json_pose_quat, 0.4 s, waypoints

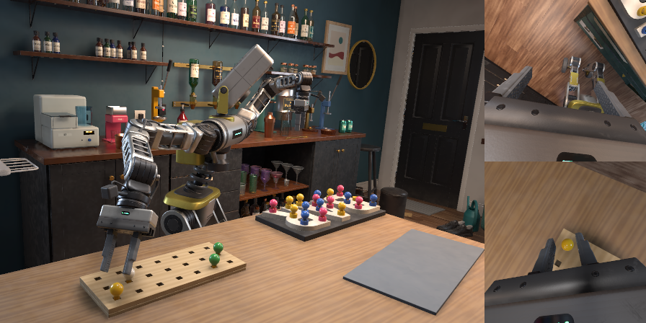R 161 -869 87, 9 -56 -82, -99 -17 1, 36. L 314 254 284, 0 0 -100, 0 -100 0, 110. Base. Camera 619 -1512 473, -30 93 -20, 95 31 6
{"right": {"position": [0.161, -0.869, 0.087], "rotation": [0.196, 0.730, -0.614, 0.227], "gripper": 0.036}, "left": {"position": [0.314, 0.254, 0.284], "rotation": [0.000, 1.000, 0.000, 0.000], "gripper": 0.110}, "base": [0.000, 0.000, 0.000]}

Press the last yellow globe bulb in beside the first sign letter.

{"right": {"position": [0.161, -0.869, 0.082], "rotation": [0.196, 0.730, -0.614, 0.229]}}
